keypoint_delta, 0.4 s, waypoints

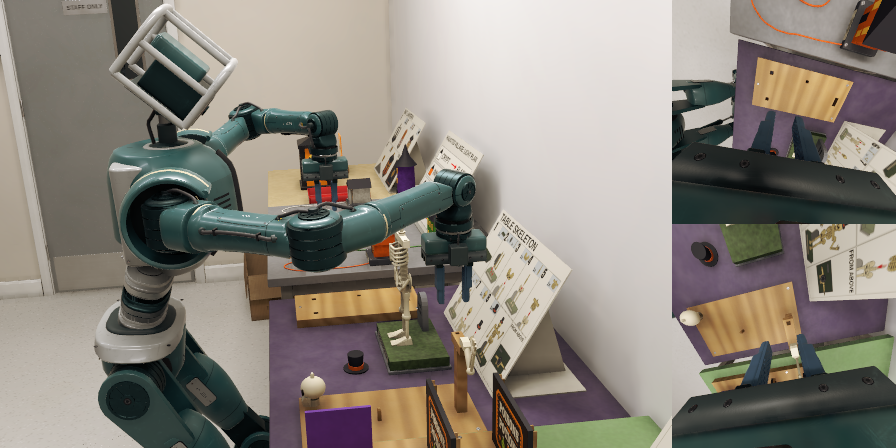R 190 543 1270, -1 100 4, 100 0 9, 36. L -49 502 1778, 0 100 0, 100 0 9, 25. Base. Camera 775, -2 30 96, 100 5 0

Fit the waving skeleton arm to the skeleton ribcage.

R514543450500500500500500500 L501500500499501500499500500 B500500500
